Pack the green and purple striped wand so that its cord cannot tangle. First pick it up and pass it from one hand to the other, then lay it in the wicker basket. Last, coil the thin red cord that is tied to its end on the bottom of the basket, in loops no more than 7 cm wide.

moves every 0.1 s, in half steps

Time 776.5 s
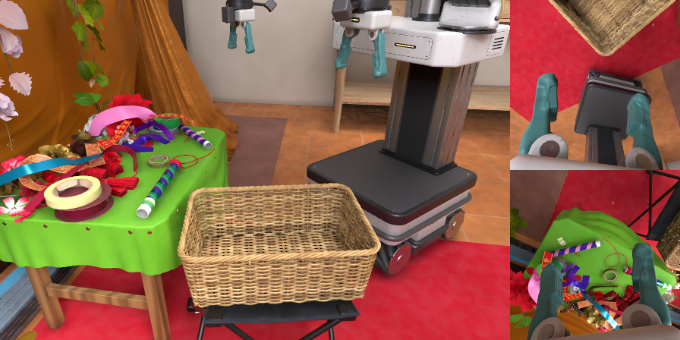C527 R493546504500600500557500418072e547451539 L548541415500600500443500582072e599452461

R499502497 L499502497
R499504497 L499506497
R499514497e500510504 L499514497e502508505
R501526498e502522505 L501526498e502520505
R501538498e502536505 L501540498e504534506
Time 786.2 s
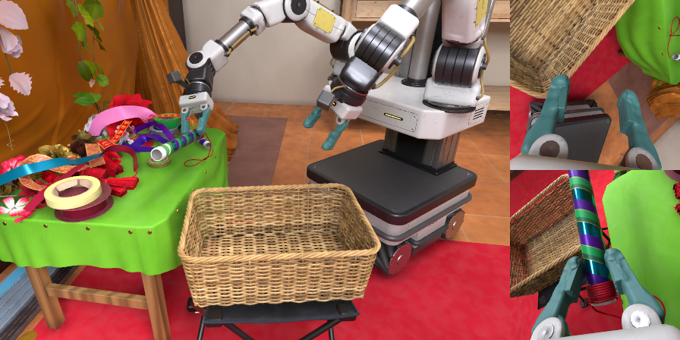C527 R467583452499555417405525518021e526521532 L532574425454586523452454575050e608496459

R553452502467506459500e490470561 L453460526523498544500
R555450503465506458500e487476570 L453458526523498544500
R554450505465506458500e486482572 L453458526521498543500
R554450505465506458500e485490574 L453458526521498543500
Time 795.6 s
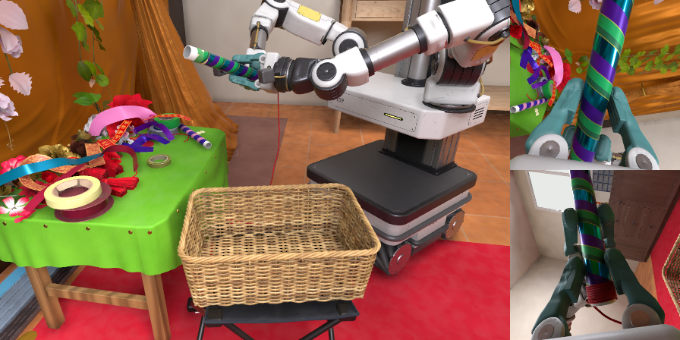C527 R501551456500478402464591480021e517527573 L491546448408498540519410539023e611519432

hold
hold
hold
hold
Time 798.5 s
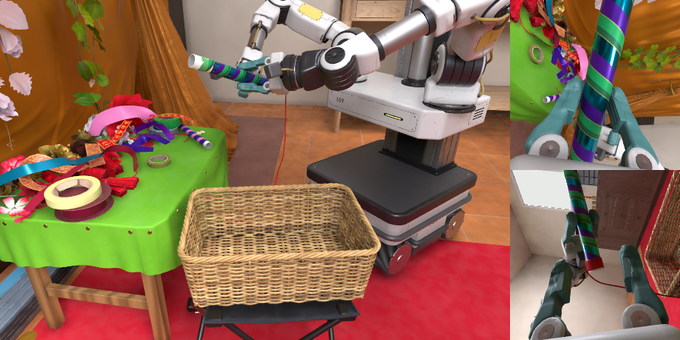C527 R497559471504490401468594489050e521524583 L495550443409520537504417555023e612510439

R468552526530486495500e506482491 L531534444459496464500
R473544519526488495500e502488490 L527538433459498462500
R480532513519492497500e502494494 L522540418457500461500
R485520509514496497500e502498501 L519542406457502463500
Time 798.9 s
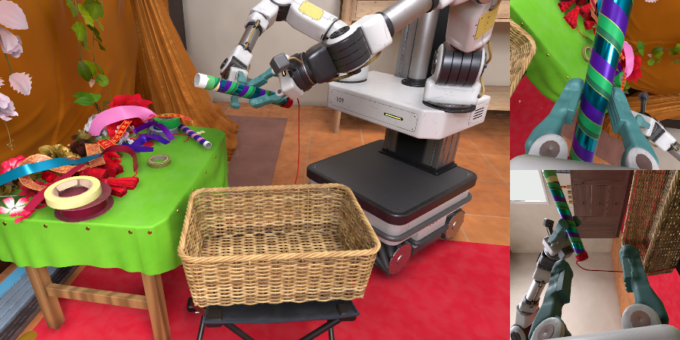C527 R492567475512506401471596503050e522522581 L501557431418551526485437576023e609503448

R494512504507498499500e502498501 L517546395454504464500
R498504499e501498503 L514548391456504465500
Re501500503 L514550391456504465500
L513556398458506466500
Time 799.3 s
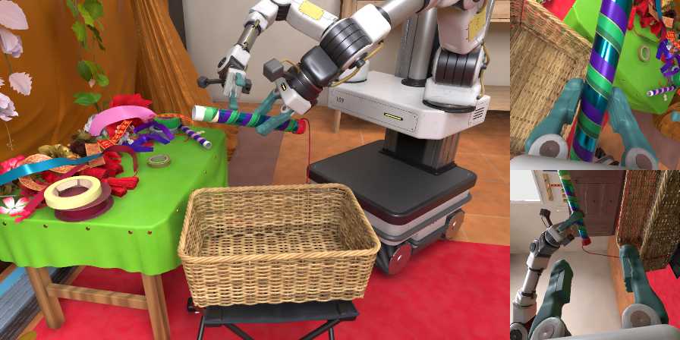C527 R491569476513509401472596505050e522522581 L504565410433574510476467591023e600507448

L513568410461510469500
L512584427466516471500
L515602448471520475500
L515614463475524477500
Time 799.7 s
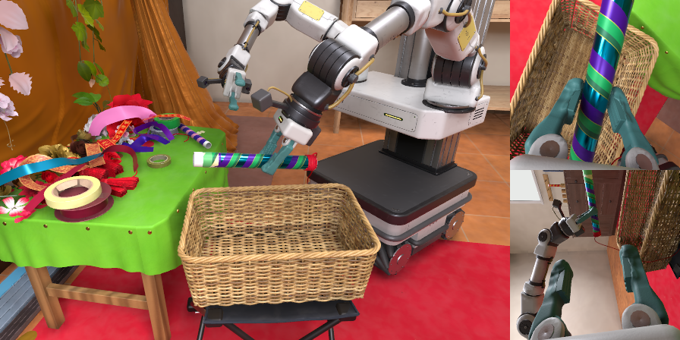C527 R491569476513509401472596505050e522522581 L507580396449586496481493598023e592517445

L515622474479526478500
L513622479482524480500
L509620482483522484500
L507614483485516490500
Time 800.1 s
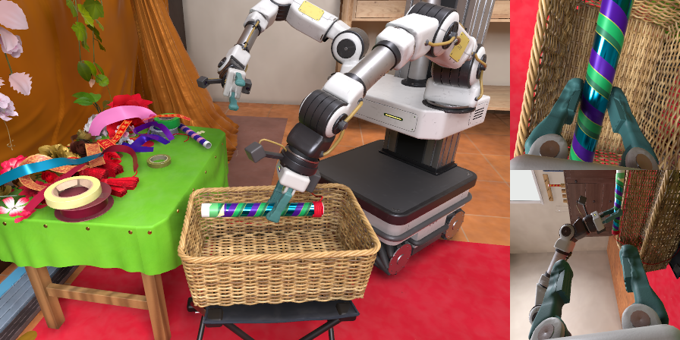C527 R491569476513509401472596505050e522522581 L509602391460591492497508600023e587529441

L505608487486510492500
L502600490489506496500
L500592494491502496500
L500582494
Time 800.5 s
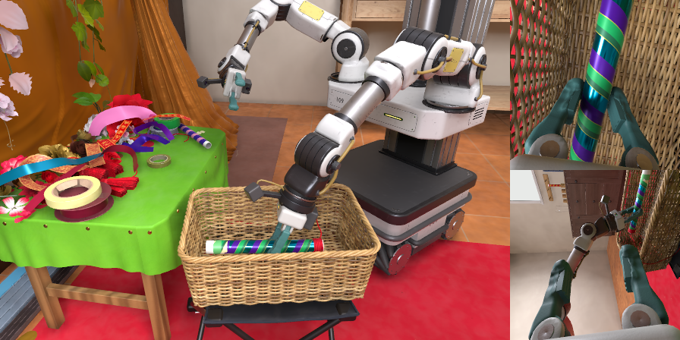C527 R491569476513509401472596505050e522522581 L510621389463592486503516599023e584540440

L500570494
L500558496
L499542497
L500530500502500501500
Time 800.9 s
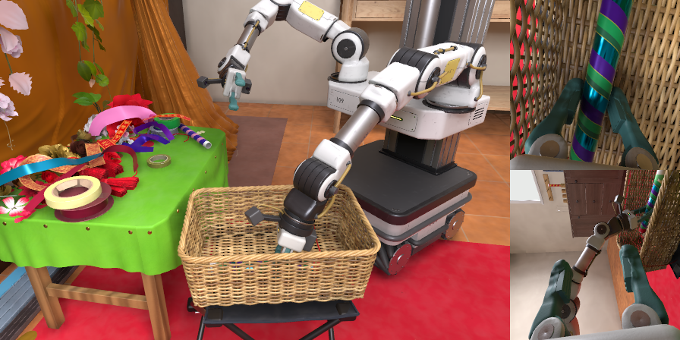C527 R491569476513509401472596505050e522522581 L510632388463592485502517599023e582549440

L498520499
L498514499
hold
hold
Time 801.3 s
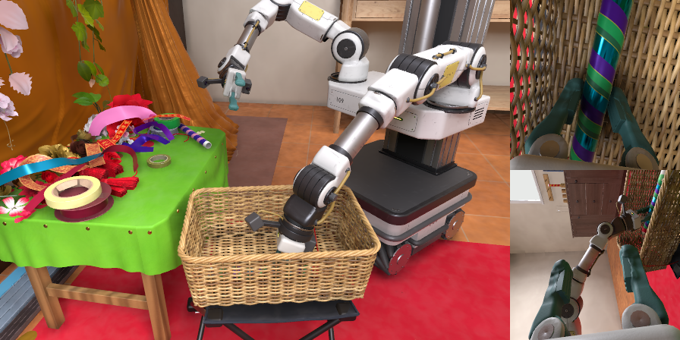C527 R491569476513509401472596505050e522522581 L510634388463592486502516599023e582551440

hold
hold
hold
hold
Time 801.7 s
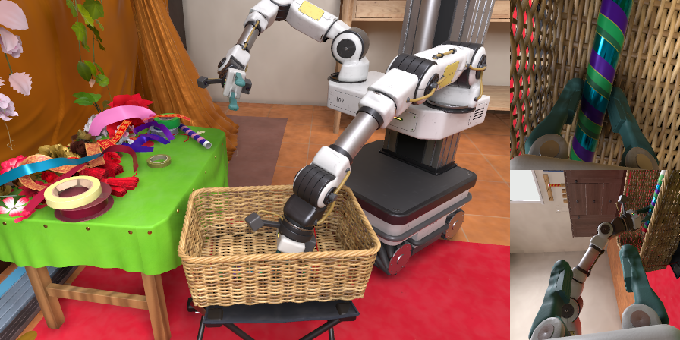C527 R491569476513509401472596505050e522522581 L510634388463592486502516599023e582551440

L501502498503500499513
hold
hold
hold
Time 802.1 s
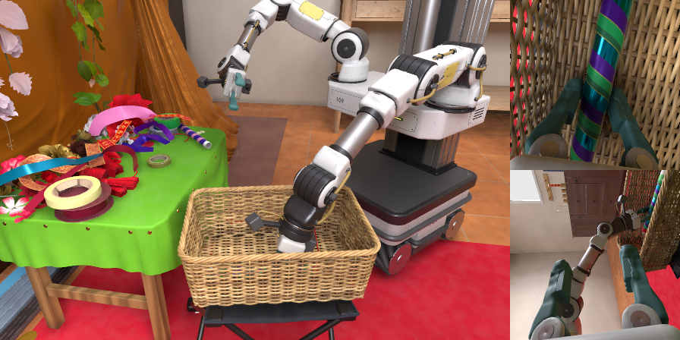C527 R491569476513509401472596505050e522522581 L510634388463592487502515599023e582551439

hold
hold
hold
hold
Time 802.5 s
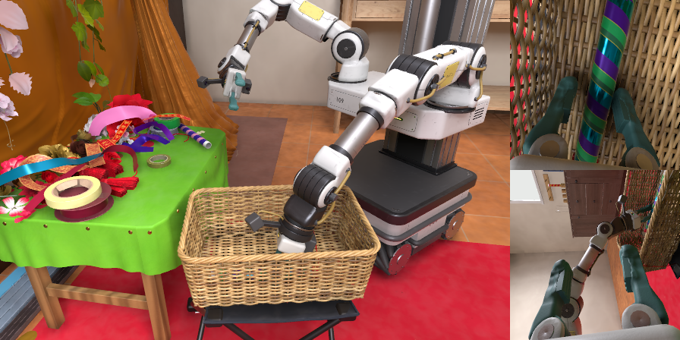C527 R491569476513509401472596505050e522522581 L510634388463592487502515599036e582551439

hold
L498496499497502501500
L498486499495502502500
L499466502490504503500
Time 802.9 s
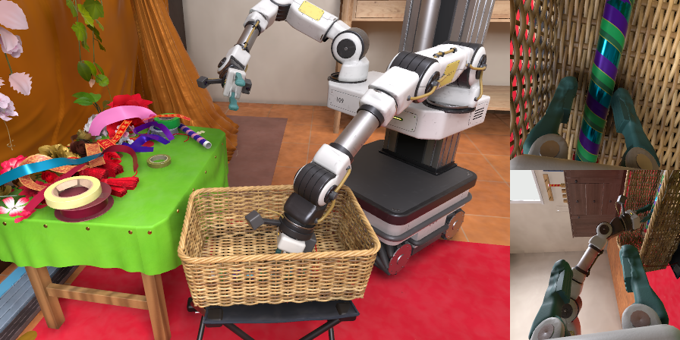C527 R491569476513509401472596505050e522522581 L510633388463592485503517598036e582549439

L500444504486508503500
L504422510479514504500
L508410518473518508500
L512400529466524510500
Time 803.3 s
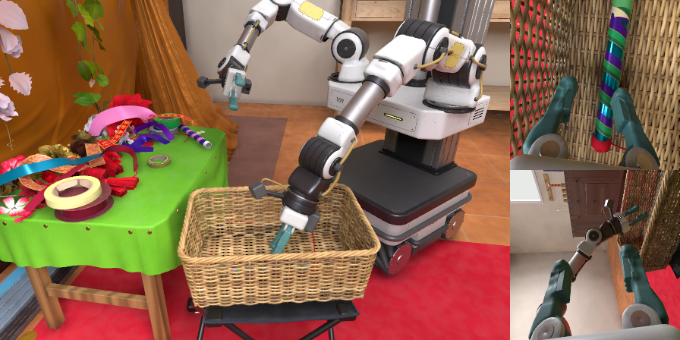C527 R491569476513509401472596505050e522522581 L511619390458588476510531595036e585532442

L517394539459528509500
L522404552457530506500
L525422562457532500500
L527452571463532491500
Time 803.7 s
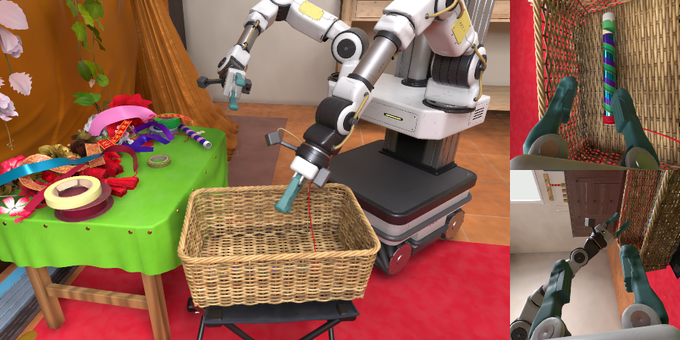C527 R491569476513509401472596505050e522522581 L515600400448577462525556579036e590510454

L528476580470532484500
L529494587477532478500
L529502594482532475500
L529506598483532472500
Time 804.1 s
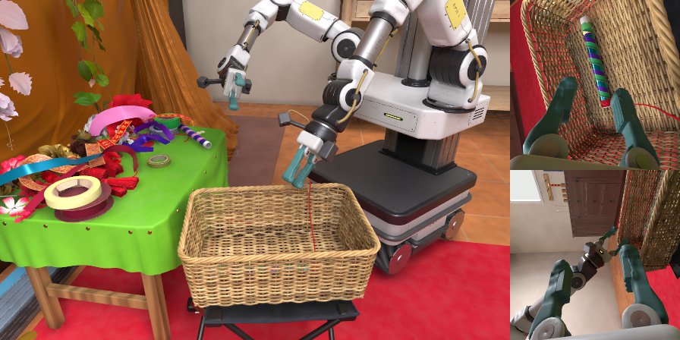C527 R491569476513509401472596505050e522522581 L521596417449576460548564560036e591501470

L529506600486532471500
L527506593487532469500
L528508585488532467500
L525516573482530460500
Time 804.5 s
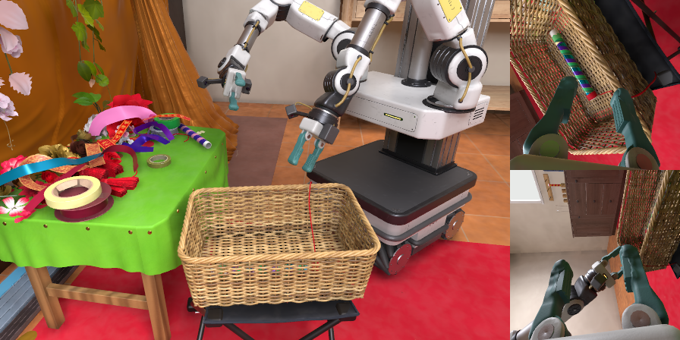C527 R491569476513509401472596505050e522522581 L527597435456582463571557541036e592497484

L525526562473528450500
L524542548461522437500
L523554535449514428500e439584630
L519564523445510428500e433610622
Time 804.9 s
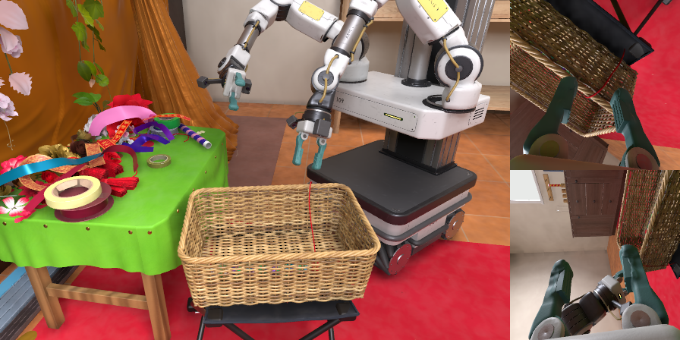C527 R491569476513509401472596505050e522522581 L532604446482584448593531519036e585505503

L514572514448508436500
L507574503459508453500
L505574493469508470500
L502562490478508485500
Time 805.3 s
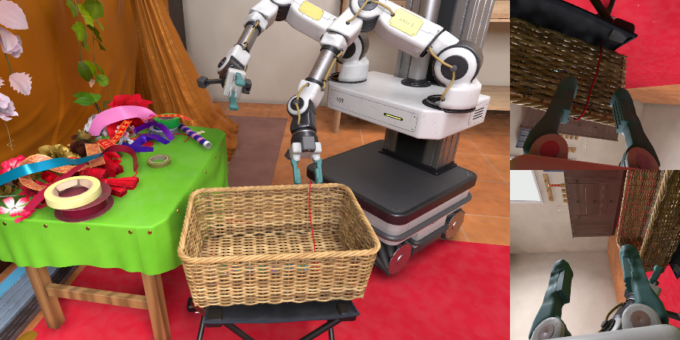C527 R491569476513509401472596505050e522522581 L534616447504569428600504509036e575526517

L500546489485506494500
L499526493494504500500
L500514496
L499506497500502500500
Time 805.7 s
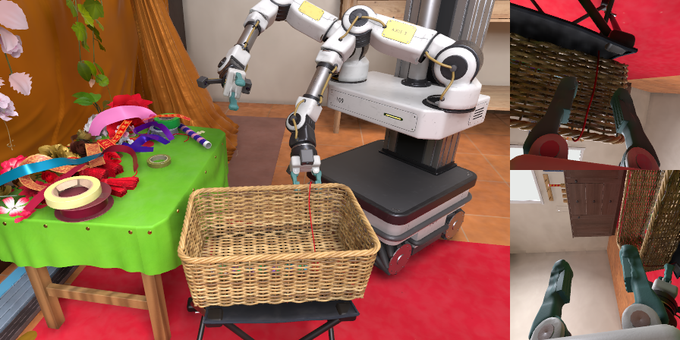C527 R491569476513509401472596505050e522522581 L534624446504562422600500505036e573535520

hold
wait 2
L501502498500500500490
L500504494
L503508486
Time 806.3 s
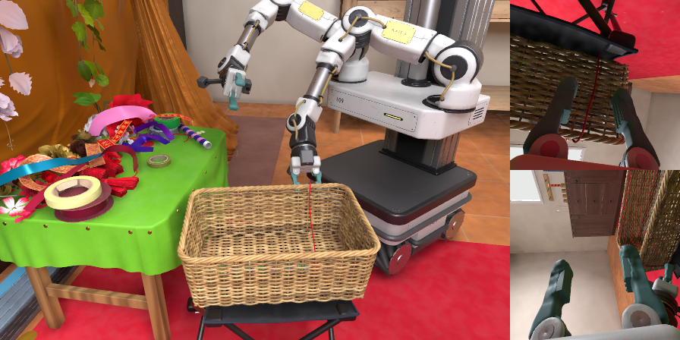C527 R491569476513509401472596505050e522522581 L534624445504562421600500505035e573535520

L505514476
L506520468
L505520467
L505518472501498503500
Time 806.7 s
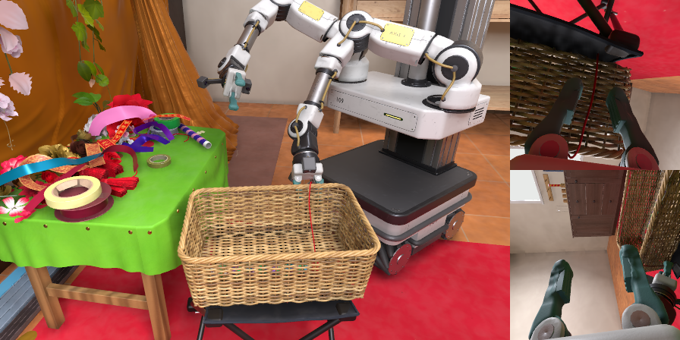C527 R491569476513509401472596505050e522522581 L535627440504561421600500505026e571538518

L504514480
L503510488500500500500
L500506494
L499504497
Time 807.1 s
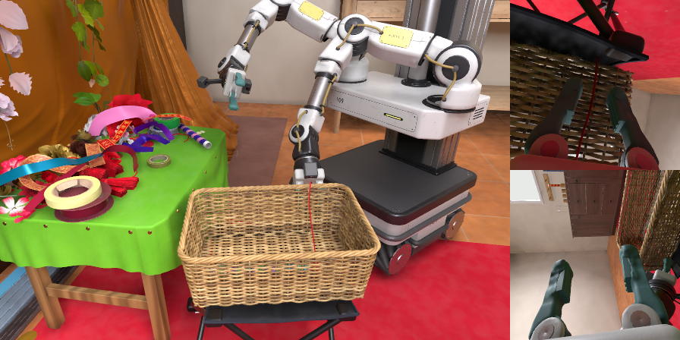C527 R491569476513509401472596505050e522522581 L536628437504562421600500505026e570540516

hold
L500502500500500500474
hold
hold
hold
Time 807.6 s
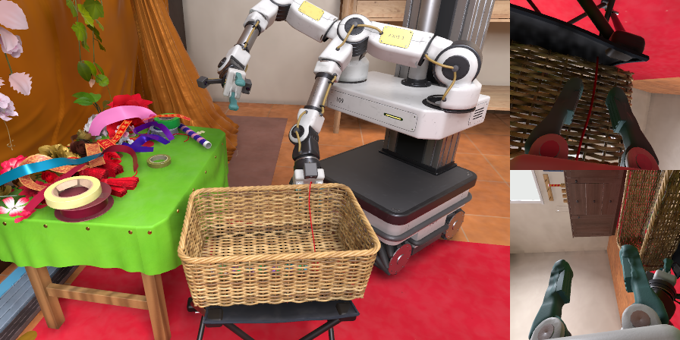C527 R491569476513509401472596505050e522522581 L536629437504561421600500505018e570540516

hold
hold
hold
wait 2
L499492502501500503500
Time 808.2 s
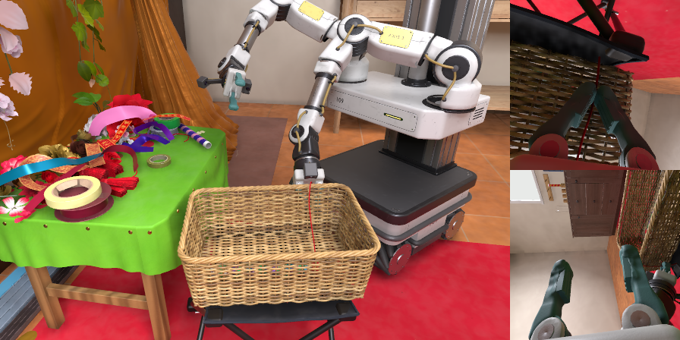C527 R491569476513509401472596505050e522522581 L536629437504561421600500505000e570540516

L498476506505502504500
L497454512507504509500
L497438514508506512500
L497424512511508515500
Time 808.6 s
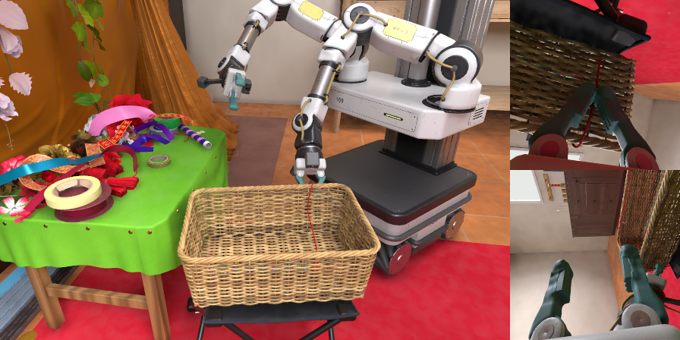C527 R491569476513509401472596505050e522522581 L535620439499564423600506503000e573531518

L495420507512508518500
L495416496513508520500
L494416487514510523500
L494414472515512526500
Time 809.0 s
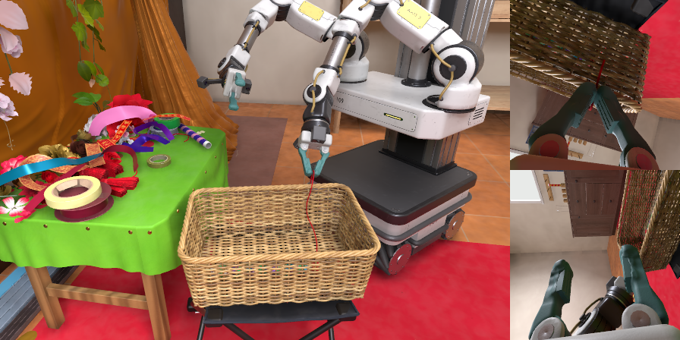C527 R491569476513509401472596505050e522522581 L535604439485570430598519498000e582514516

L493414458517512526500
L491418447517512528500
L491422442518514529500
L492430441517514528500
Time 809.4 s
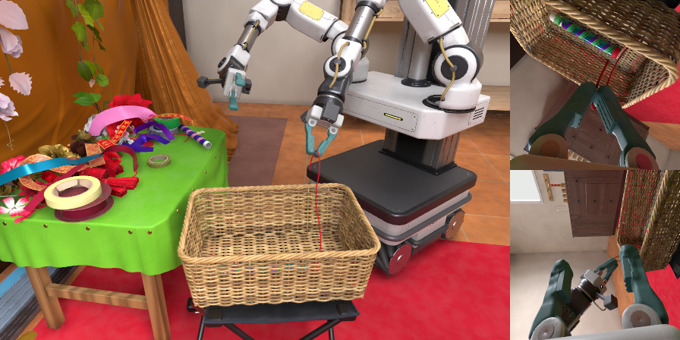C527 R491569476513509401472596505050e522522581 L533587431466573441592537493000e592499503

L492436441517514528500
L493448448514510525500
L495460455511508522500
L494470461508508516500
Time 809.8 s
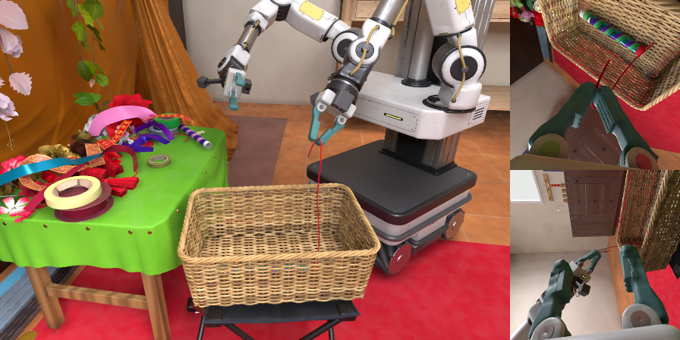C527 R491569476513509401472596505050e522522581 L532576421449571451584553490000e604491486

L496474462507506514500
L497474464507506514500
L498480473
L500488485502502505500
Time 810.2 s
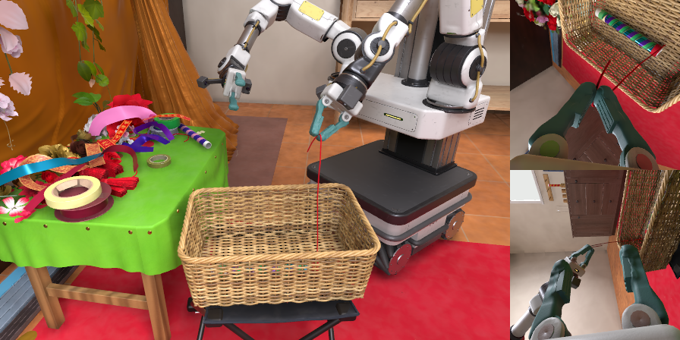C527 R491569476513509401472596505050e522522581 L531571415442568456579561490000e611490475

L500498494
hold
hold
hold
hold
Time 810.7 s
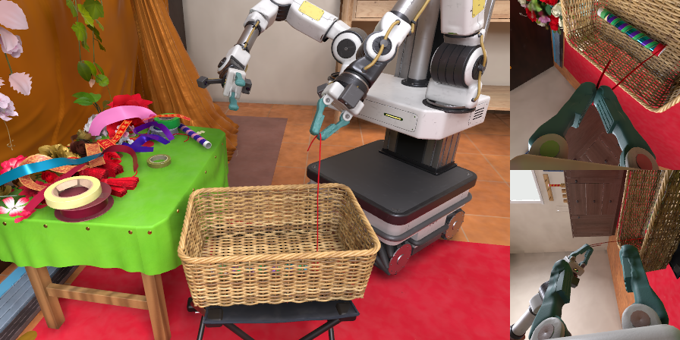C527 R491569476513509401472596505050e522522581 L531571415441568456578561489000e612490474

L500500496
hold
hold
hold
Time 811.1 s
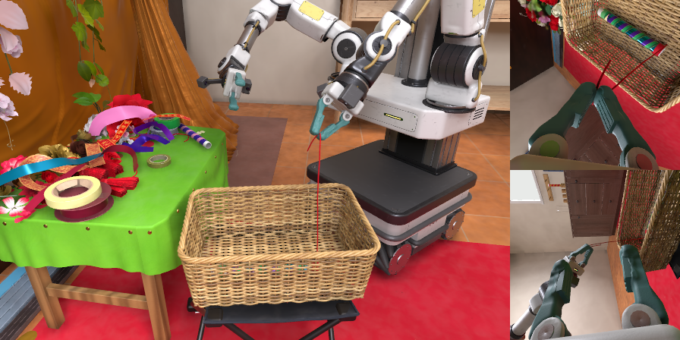C527 R491569476513509401472596505050e522522581 L531571415441568456578561489000e612490474

L493504495510490508500
L483508495521478517500
L469514492536462529500
L461520484545450538500
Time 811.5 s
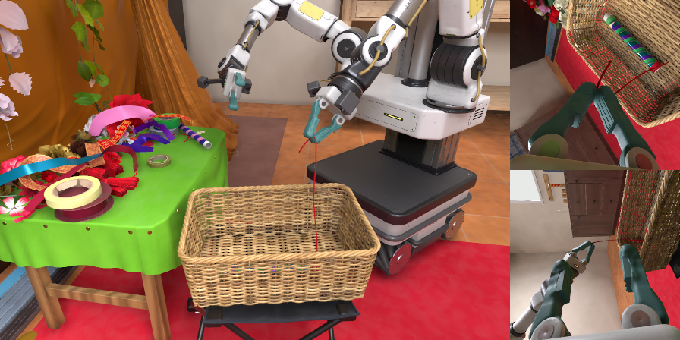C527 R491569476513509401472596505050e522522581 L527573414440567456569571514000e609491473

L460524477551444544500
L464524471553442545500
L475524462551440544500
L480524458551440544500
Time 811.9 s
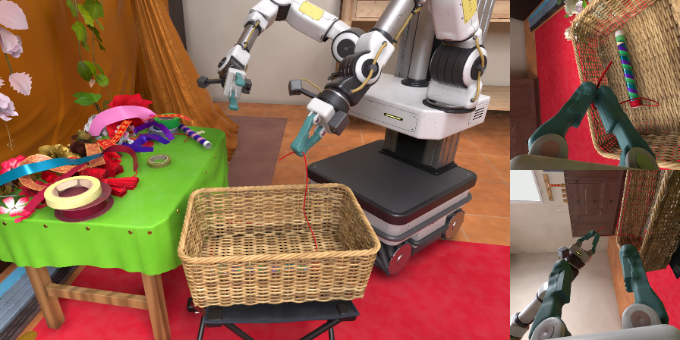C527 R491569476513509401472596505050e522522581 L521577409438564455532573560000e601495469

L490524455551440544500
L501524455551440544500
L513526458551438544500
L519526463549438544500
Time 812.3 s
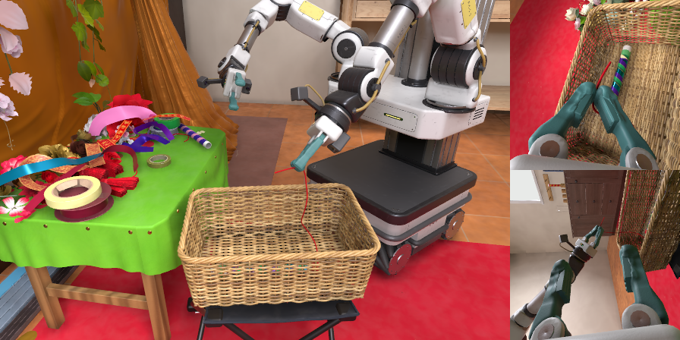C527 R491569476513509401472596505050e522522581 L521582401438562451482549585000e599499463

L527528470552438543500
L533528477554438541500
L537528489557438540500
L538526498560438539500
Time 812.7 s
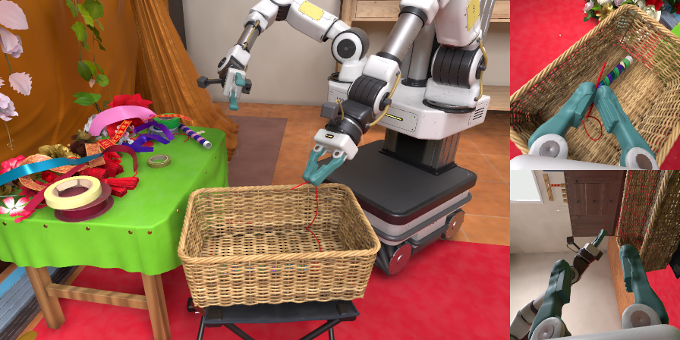C527 R491569476513509401472596505050e522522581 L527586397442563449442512581000e601500458

L534526507560438539500
L531528515561436540500
L523528522561434542500e522494489
L517528528563432543500e520496489
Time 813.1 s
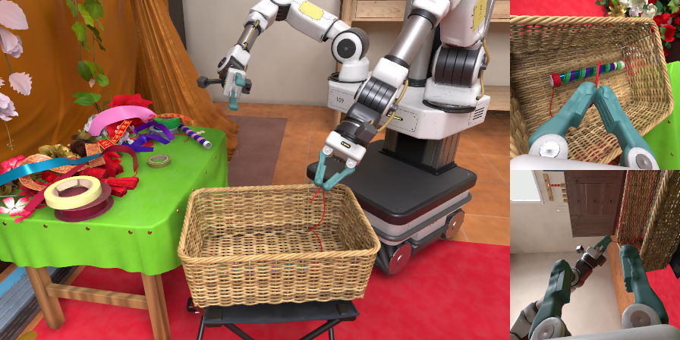C527 R491569476513509401472596505050e522522581 L533591401446569451416460537000e605499455

L509528532563432543500e515500489
L498528532561432542500e511504489
L490528530561432542500
L481528525561430542500
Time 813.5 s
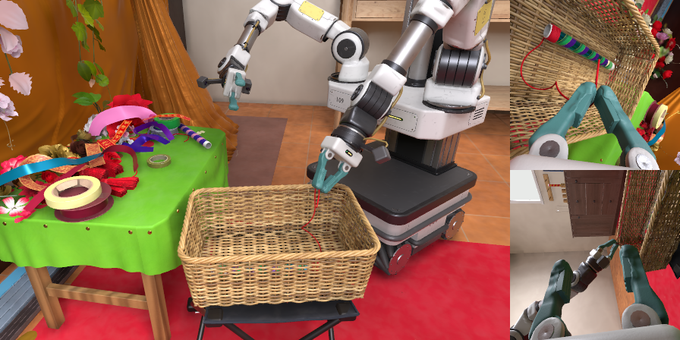C527 R491569476513509401472596505050e522522581 L533596407447573456429434476000e607501452

L475526518560430544500
L471526512558428543500
L468526504560426537500
L467528495561426531500
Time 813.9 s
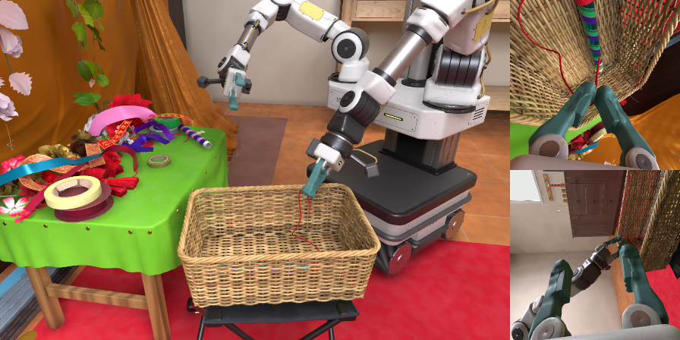C527 R491569476513509401472596505050e522522581 L528600409448575459466438429000e606506446

L468528487560424527500
L474528479559422524500e479528483
L481526473556422521500
L489526470553420517500
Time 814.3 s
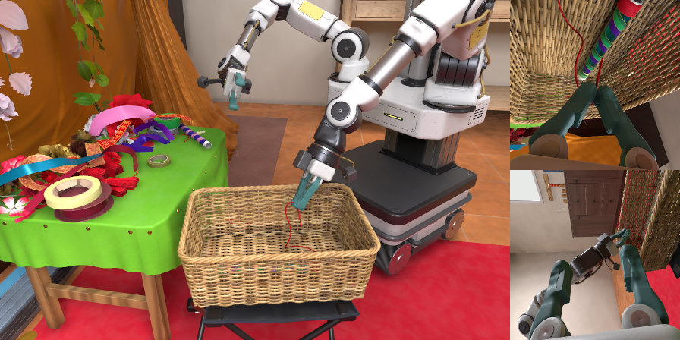C527 R491569476513509401472596505050e522522581 L522606405456583466526475407000e602512442

L496526468550420514500
L502528468547420511500
L513528468545420507500
L518528473541422506500
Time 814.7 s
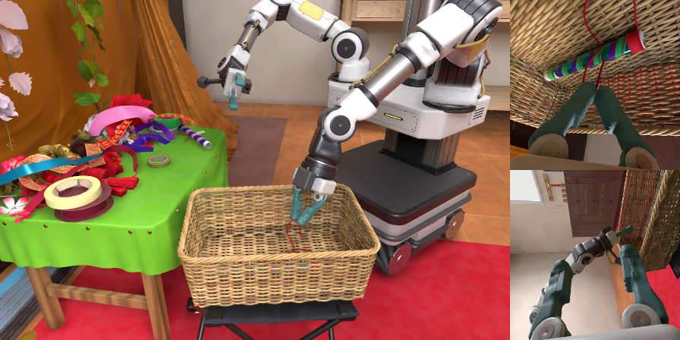C527 R491569476513509401472596505050e522522581 L523611400467590473572505431000e601521436

L523528479537424504500
L526530485536424502500
L527530492533426498500
L527530498530430495500
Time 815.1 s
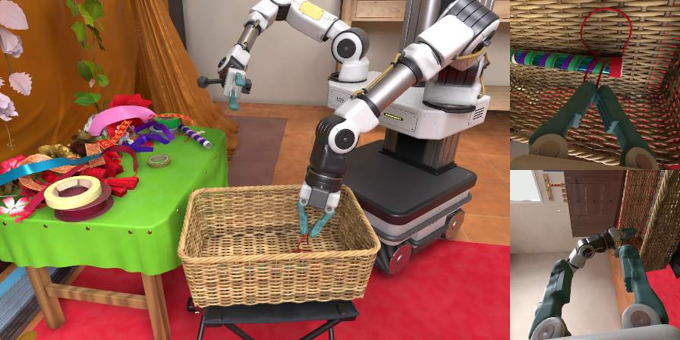C527 R491569476513509401472596505050e522522581 L528616397478596481596517478000e600526433

L526530506527432492500
L523532512525434491500
L517534516520436487500
L510536517518440483500
